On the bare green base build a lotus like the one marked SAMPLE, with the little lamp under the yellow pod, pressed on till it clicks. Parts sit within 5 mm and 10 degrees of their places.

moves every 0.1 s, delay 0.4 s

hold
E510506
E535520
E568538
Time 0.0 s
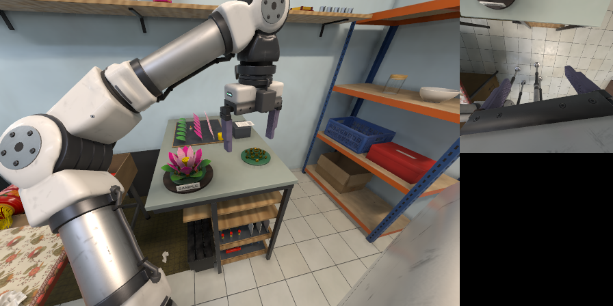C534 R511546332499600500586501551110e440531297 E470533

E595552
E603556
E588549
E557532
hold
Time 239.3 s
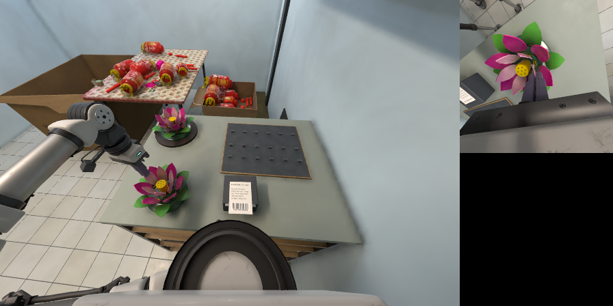C550 R427615321514599494406515532002e413562235 E500550

R499501500
R498502500
R498503500
R499503500
R500503500
R501503500
R500500500
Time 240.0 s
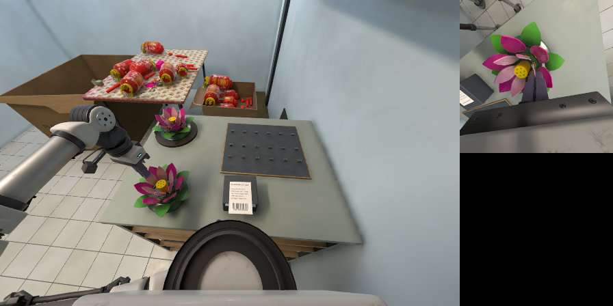C550 R426617321513599494406515532002e413562235 E500550

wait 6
R501499500
hold
R501499500
R501500500
R501501500
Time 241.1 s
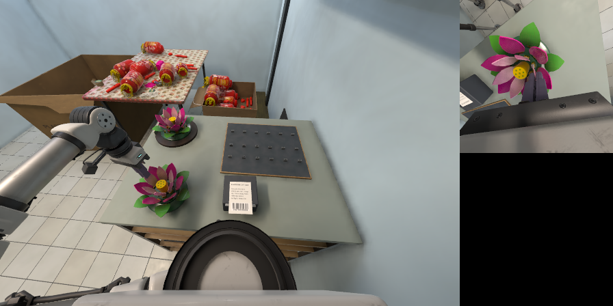C550 R426617321513599494406515532002e413563234 E500550

R500502500
R500503500
R500503500
R500504500
R500505500
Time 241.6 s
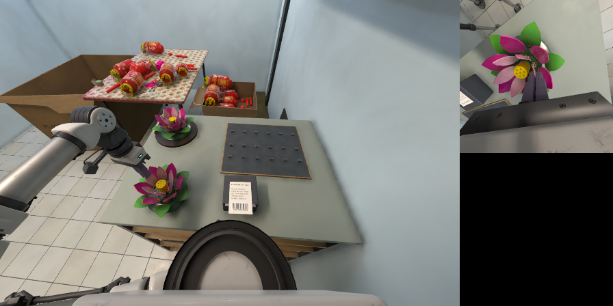C550 R427617321513599494406515532002e413563235 E500550

R500506500
R500505500
hold
hold
R500500500500500500512
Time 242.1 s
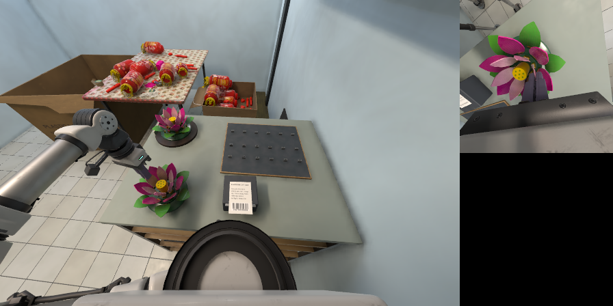C550 R427619321513599494406514532002e412564234 E500550

hold
hold
hold
hold
hold
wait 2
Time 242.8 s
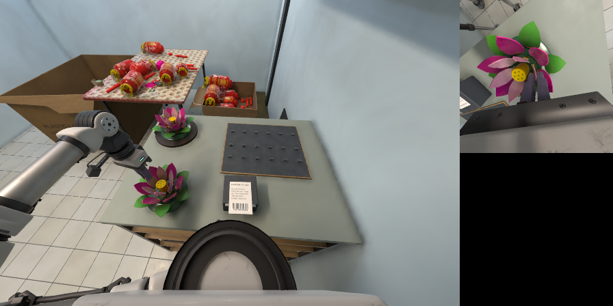C550 R427620321513599494406515532013e412564234 E500550

R499494500
R499487501
R497477502
R498468500500500500540
R505457490500500500540
R514450481500500500540
R516454480500500500540
R512465485499500500532
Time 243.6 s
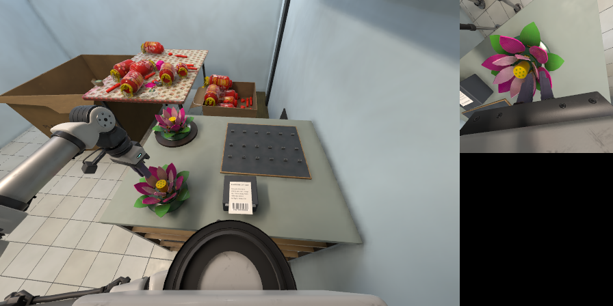C550 R426615322513599494406515532014e413562235 E500550

R506479492
R503488496
R501495498
hold
hold
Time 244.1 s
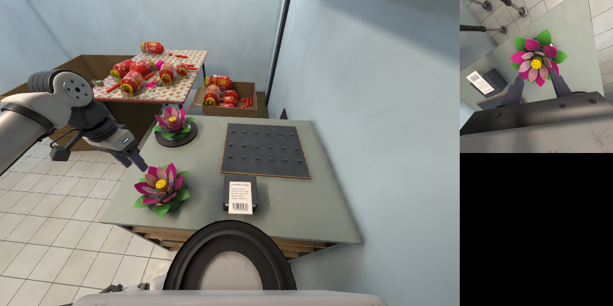C550 R430595315513599495406514532054e416551229 E500550

hold
hold
hold
hold
hold
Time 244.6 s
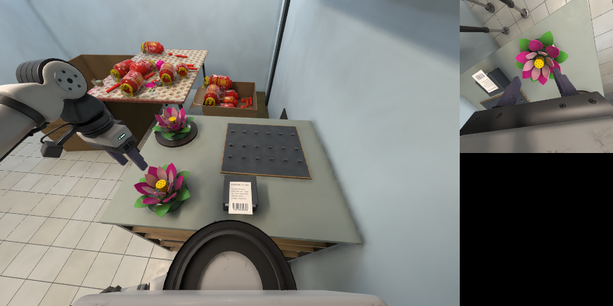C550 R432590314513599494406514532066e417550229 E500550

hold
hold
hold
hold
hold
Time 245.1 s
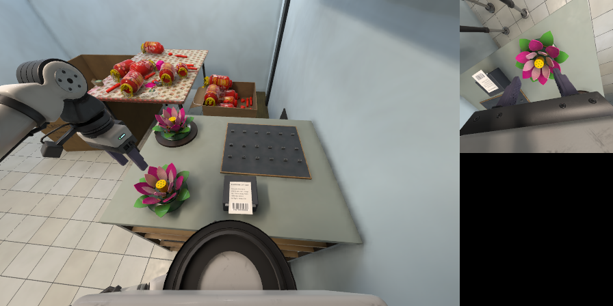C550 R432590314513599494406515532066e417550229 E500550

done
